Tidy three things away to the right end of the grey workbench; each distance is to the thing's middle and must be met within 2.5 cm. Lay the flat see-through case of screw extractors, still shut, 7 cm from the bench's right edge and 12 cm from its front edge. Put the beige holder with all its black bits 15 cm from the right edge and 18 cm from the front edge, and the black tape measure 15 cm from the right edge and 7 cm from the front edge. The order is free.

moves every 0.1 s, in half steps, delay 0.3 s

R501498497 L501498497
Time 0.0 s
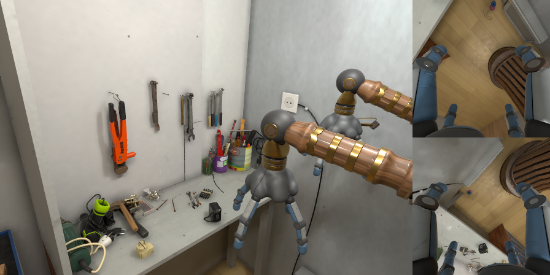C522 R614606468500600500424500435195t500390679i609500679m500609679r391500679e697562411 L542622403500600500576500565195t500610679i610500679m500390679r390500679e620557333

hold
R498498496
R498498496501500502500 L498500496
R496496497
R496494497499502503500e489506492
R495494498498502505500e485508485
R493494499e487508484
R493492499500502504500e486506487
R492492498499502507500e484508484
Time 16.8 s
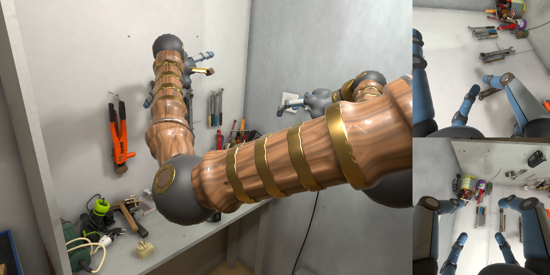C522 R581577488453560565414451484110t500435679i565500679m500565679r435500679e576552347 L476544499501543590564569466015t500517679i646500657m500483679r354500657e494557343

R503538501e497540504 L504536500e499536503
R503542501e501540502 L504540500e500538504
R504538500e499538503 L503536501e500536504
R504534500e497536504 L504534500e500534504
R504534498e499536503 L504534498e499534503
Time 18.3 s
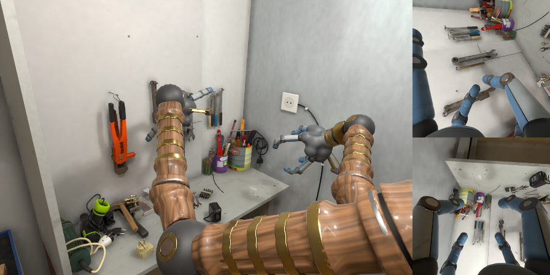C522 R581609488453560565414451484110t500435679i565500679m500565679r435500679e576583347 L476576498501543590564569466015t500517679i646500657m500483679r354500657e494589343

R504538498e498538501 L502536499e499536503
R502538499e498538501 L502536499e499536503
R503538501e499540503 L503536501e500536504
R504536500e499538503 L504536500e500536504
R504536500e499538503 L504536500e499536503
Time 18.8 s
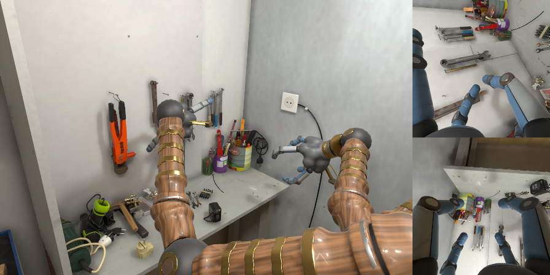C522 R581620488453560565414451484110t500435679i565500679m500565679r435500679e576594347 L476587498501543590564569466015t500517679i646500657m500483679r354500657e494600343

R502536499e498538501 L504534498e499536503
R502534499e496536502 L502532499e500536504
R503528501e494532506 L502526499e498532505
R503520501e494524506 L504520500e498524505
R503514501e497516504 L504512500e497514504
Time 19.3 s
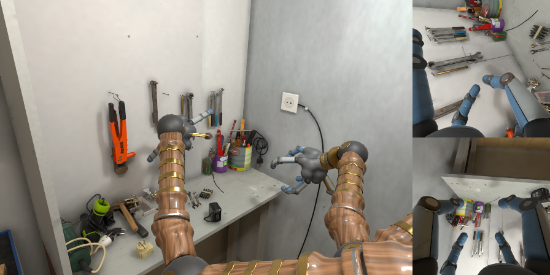C522 R581630488453560565414451484110t500435679i565500679m500565679r435500679e576605347 L476597498501543590564569466015t500517679i646500657m500483679r354500657e493610343

R504508500e498508501 L504506500e499506503
hold
R502500499
hold
hold
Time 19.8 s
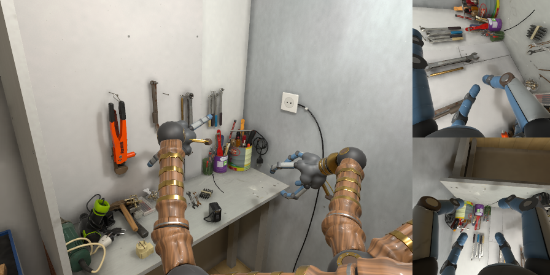C522 R581635488454560565414451484110t500435679i565500679m500565679r435500679e575611348 L476601499501543590564569466015t500517679i646500657m500483679r354500657e493616343

hold
R503502501 L502500499
R503512501e501514502 L502510499e502512504
R503526501e500530500 L504526500e502528504
R502540499e502540499 L504540500e501538502
R502548499e504544498 L503546501e503542501
R504542500e502542499 L502540499e501540502
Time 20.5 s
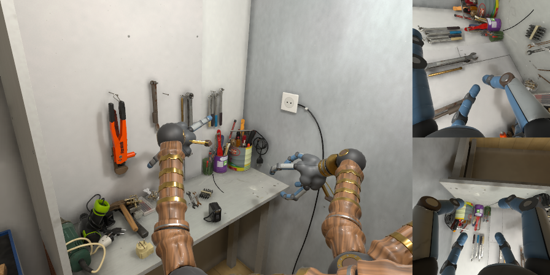C522 R581637488453560565414451484110t500435679i565500679m500565679r435500679e575612348 L476604498501543590564569466015t500517679i646500657m500483679r354500657e493618343

R504538500e501540502 L504538498e502538504
R504534498e498536501 L504532498e500534504
R502536499e498536501 L503534501e500534504
R503536501e499536503 L503534501e500534504
R503534501e499536503 L504532500e499534503
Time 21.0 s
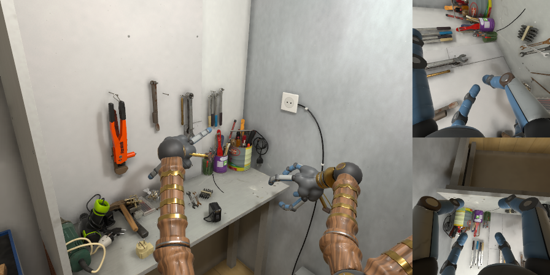C522 R581649488453560565414451484110t500435679i565500679m500565679r435500679e576623347 L476616498501543590564569466015t500517679i646500657m500483679r354500657e494629343

R502532499e496534502 L504530500e499534503
R504526498e493530504 L502524499e496530505
Re494518506 L502510499e496516505
R503500501
hold
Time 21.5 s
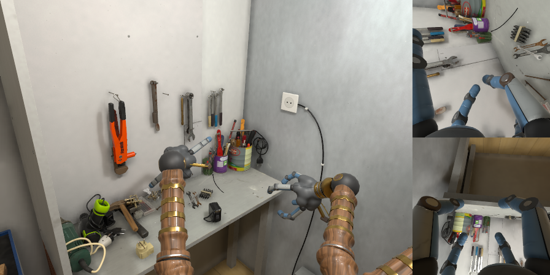C522 R581658488453560565414451484110t500435679i565500679m500565679r435500679e576633347 L476625499501543590564569466015t500517679i646500657m500483679r354500657e494639343

hold
hold
L496508509
L488516520
L480522529
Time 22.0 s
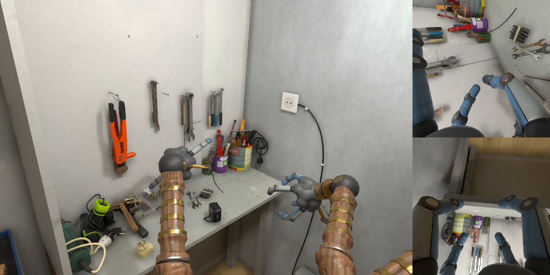C522 R581659488453560565414451484110t500435679i565500679m500565679r435500679e575635348 L476626498501543590564569466015t500517679i646500657m500483679r354500657e493641343

L473528535
L473530538
L475526534
L482518526
L488512516
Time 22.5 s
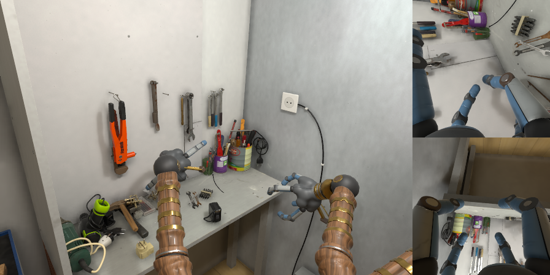C522 R581659488453560565414451484110t500435679i565500679m500565679r435500679e575635348 L470632506501543590564569466015t500517679i646500657m500483679r354500657e494639347

L496506509
hold
hold
hold
hold
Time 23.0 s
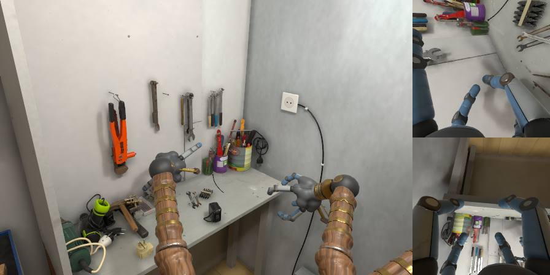C522 R581659488453560565414451484110t500435679i565500679m500565679r435500679e575635348 L466637511501543590564569466015t500517679i646500657m500483679r354500657e495636353

hold
hold
L502496499
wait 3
L498508501
L494518501
L489528501
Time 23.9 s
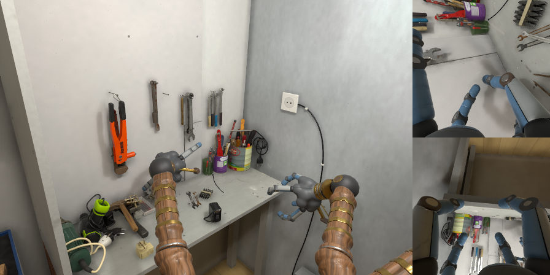C522 R581659488453560565414451484110t500435679i565500679m500565679r435500679e575635348 L466636511501543590564569466015t500517679i646500657m500483679r354500657e495636353

L486532503
L481528503
L477522503e498488508
L480514502
L487508500
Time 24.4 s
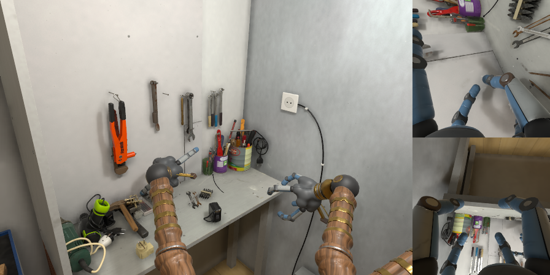C522 R581659488453560565414451484110t500435679i565500679m500565679r435500679e575635348 L462643512501543590564569466015t500517679i646500657m500483679r354500657e496637353

L494500501
hold
hold
hold
L501498502
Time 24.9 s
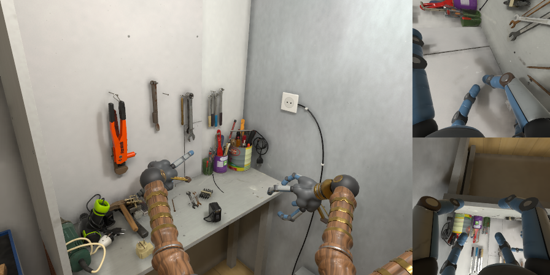C522 R581659488453560565414451484110t500435679i565500679m500565679r435500679e575635348 L457647513501543590564569466015t500517679i646500657m500483679r354500657e496635354

L498498505
L498496505
L497498506
L495498507
L497498506
L497498506
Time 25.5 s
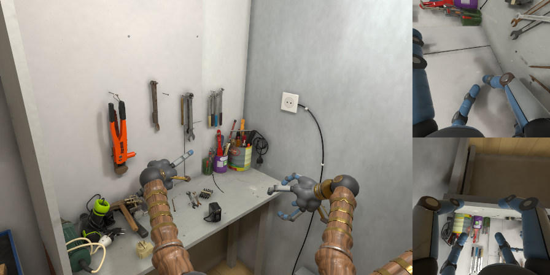C522 R581659488453560565414451484110t500435679i565500679m500565679r435500679e575635348 L457646514501543590564569466015t500517679i646500657m500483679r354500657e496634355

L497496506
L504498498
hold
Lr501498501
Lr501499501
